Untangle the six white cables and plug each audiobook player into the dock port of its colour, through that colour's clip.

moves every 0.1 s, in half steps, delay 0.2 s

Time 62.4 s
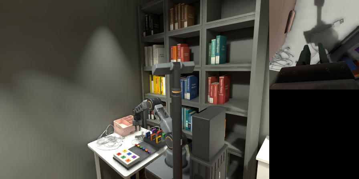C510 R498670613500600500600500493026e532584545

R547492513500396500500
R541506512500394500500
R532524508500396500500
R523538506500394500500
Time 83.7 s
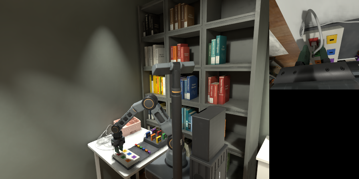C510 R455668526499600501576500566030e521568504

R469468600508498506500
R464490616511498510500
R462498619513498510500
R462500621513498510500
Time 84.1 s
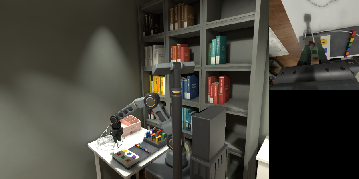C510 R451655540496600504575500566023e522567507

R462502621513498510500
R462506619514498513500
R465514614514498513500
R470540594513498510500
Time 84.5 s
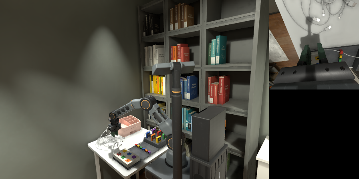C510 R443655564489599512574500567023e516574517

R476568570513498510500
R482588549512498512500
R488594536511498510500
R491580524
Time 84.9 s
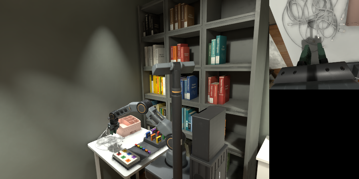C510 R437662584481596520573500568023e510584527

R493558515503500503500
R497532507
hold
hold
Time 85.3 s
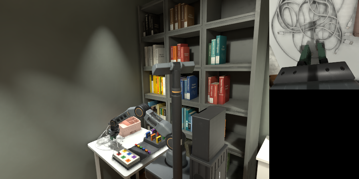C510 R434678590477594525572500569023e506593532

hold
R500502500
hold
hold
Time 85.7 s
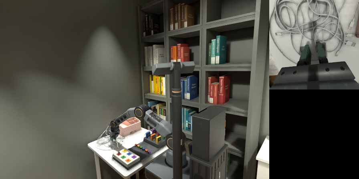C510 R434680590476594525572500569023e506593532

hold
R504514500500496500500
R509526500500494500500
R509530500
R504524500500496500500
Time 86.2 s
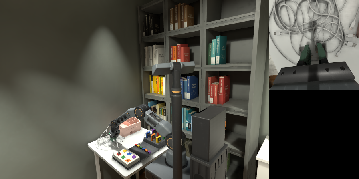C510 R435682590476594524571500570023e506594532

R503520499
R502518501
R500512500
hold
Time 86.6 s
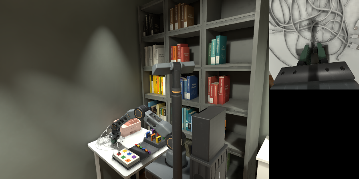C510 R436687590476594524570500572023e505596533

hold
R501502498
R503502497500500500477
R503502497
hold
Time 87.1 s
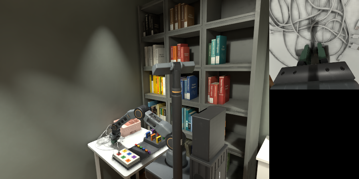C510 R436687590476594524570500572023e505596534

hold
hold
hold
hold
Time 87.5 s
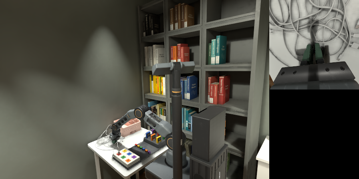C510 R436687590475594524570500572010e505596533

hold
R499456502494500493500
R499410502488500488500
R497382503486500487500
R497386503486500487500
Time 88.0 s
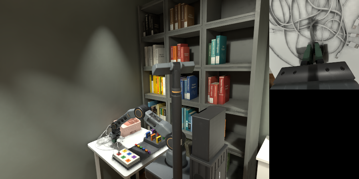C510 R436682590478595521570500572010e506595533

R496388505488500488500
R496386505489502490500
R493386506
R492388507499500502500
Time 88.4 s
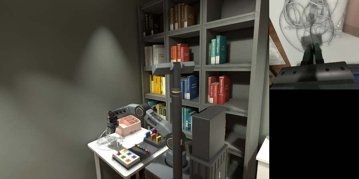C510 R436658590487598512570500572010e507592532

R492386507505500509500
R491388509509500513500
R489384510514500517500
R488388512517500521500
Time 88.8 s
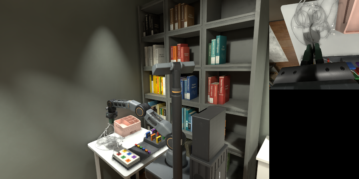C510 R434634592484598513570502571010e508592533

R488384512520500527500
R488384512524500529500
R486382511527500532500
R485382513529500533500
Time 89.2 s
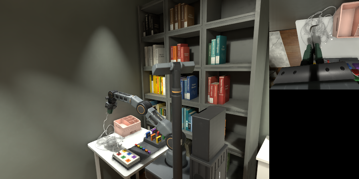C510 R432610594469592525570504572010e511587531

R485382513528500535500
R485382513530500536500
R485386513531500538500
R489400510530500536500
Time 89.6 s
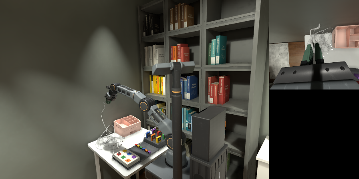C510 R429586596448575541568507573010e516580527

R494434508520500523500
R496466505
R497490503
hold
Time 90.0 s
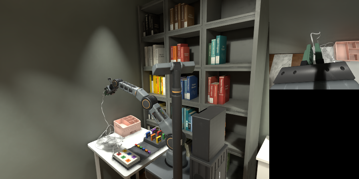C510 R427568598435555553567508574010e520575523

hold
hold
hold
hold
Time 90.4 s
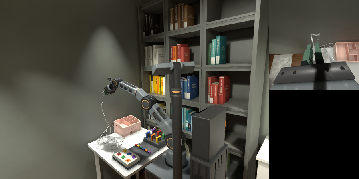C510 R427567598435555553567508574010e519576524

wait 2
R500494500496504505500
R503466497479518530500
R507438494461534559500
R510420493452544575500
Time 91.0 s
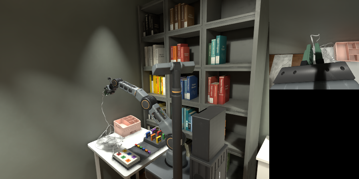C510 R427567598435555553567509573010e519576524

R508418493449544576500
R506420492447538577500
R510418493445532580500
R512416492446528583500
